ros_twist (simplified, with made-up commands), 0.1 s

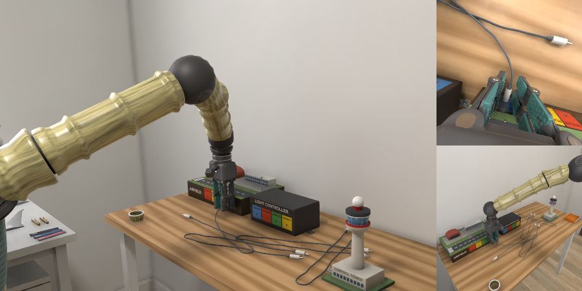R 877 -190 40, -1 0 -100, 21 98 0, 24. Camera -357 -1248 594, 74 64 -21, 65 -76 -5

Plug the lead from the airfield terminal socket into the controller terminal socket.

twist: {linear: {x: -0.002, y: -0.001, z: 0.024}, angular: {x: 0.00, y: 0.00, z: 0.00}}
gripper: {position: 0.024}
